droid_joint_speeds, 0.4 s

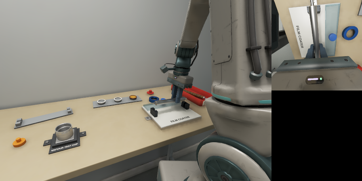R joints 55 13 -41 123 14 49 -128, 57 -379 74, 4 2 -100, 40 -91 0, 19. Torso joints 492. Base. Camera 251 164 339, -1 -92 -38, -100 0 2

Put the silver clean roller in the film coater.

[0.03, 0.04, 0.02, 0.02, 0.05, -0.05, -0.05, 1.00, 0.000, 0.000, 0.000, 0.000]
